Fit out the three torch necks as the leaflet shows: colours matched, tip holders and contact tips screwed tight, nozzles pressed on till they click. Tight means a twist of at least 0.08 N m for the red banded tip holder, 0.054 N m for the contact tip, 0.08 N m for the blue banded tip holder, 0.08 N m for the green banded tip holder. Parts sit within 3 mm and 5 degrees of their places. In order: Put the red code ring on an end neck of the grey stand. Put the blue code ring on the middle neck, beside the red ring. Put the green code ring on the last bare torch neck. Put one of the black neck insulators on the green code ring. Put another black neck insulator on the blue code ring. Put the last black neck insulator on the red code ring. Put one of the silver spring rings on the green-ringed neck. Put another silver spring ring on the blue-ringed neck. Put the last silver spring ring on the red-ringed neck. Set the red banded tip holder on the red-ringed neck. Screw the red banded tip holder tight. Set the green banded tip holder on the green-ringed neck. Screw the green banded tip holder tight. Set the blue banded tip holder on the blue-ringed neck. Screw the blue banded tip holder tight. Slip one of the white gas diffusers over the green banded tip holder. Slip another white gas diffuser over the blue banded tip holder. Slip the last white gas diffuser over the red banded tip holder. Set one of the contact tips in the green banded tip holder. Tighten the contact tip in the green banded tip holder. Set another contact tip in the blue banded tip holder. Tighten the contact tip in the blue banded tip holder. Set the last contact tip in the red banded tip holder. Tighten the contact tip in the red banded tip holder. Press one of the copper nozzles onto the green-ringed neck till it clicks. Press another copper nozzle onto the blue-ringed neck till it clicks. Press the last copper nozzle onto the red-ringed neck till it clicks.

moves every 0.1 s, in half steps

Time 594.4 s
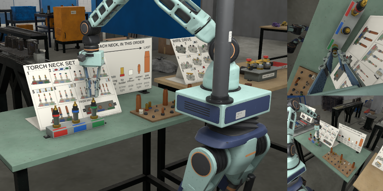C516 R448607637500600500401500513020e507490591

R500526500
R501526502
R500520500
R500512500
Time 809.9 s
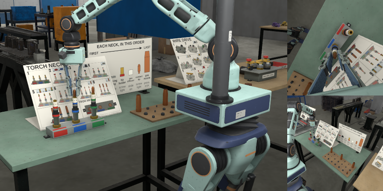C516 R430600623499600500400499493020e505493596

R500498500500398500500
R500500500500400500500
R500500500502398499500
R501500502502400499500
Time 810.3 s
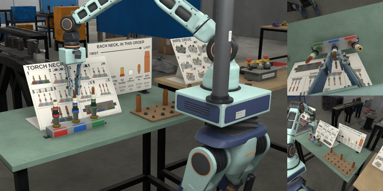C516 R430600623499600500433500426020e506492602

R500500500499398498500
R501502502499396498500
R501502502500398500500
R502500499500398500500
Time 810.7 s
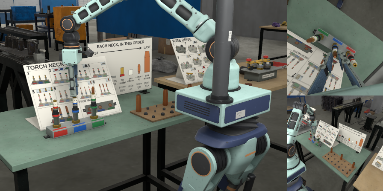C516 R430600623500600500504500400020e508493607

R502500499500396500500
R500502500500398500500
R500502500499398498500
R500500500499398498500
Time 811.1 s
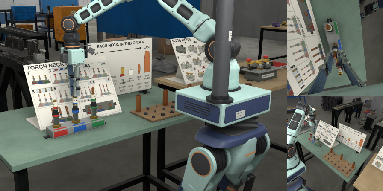C516 R430600623500600500573500431020e509494613

R500500500500398500500
R502500501500398500500
R502500501500398500500
R500502500500400500500
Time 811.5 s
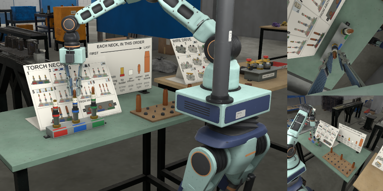C516 R430600623500600500600500502020e511496619

R500500500500398500500
R500500500500396500500
R501502502500400500500
R500502500500400500500
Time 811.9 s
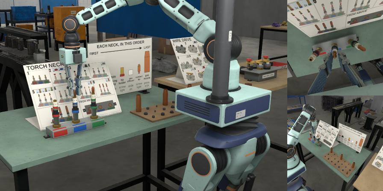C516 R430600623499600501571500571020e512499624

R500500500499404498500
R500500500499440498500
R498500501498480501500
hold
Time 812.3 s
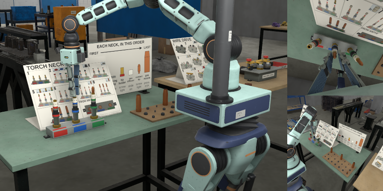C516 R430600623500600500532500595020e512501627

R502500499500502500480
hold
R500500500500500500500
hold
